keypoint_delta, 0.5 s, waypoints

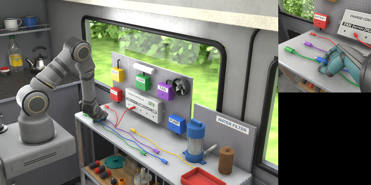R -223 747 1480, -35 84 42, 77 0 63, 3, tips 16 27 90, 15 48 92, 5 37 58. Base. Camera 747, 0 37 93, 100 1 0

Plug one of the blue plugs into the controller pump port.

R500475494511501510506501502t501515492i503485491m500500497 B500500500
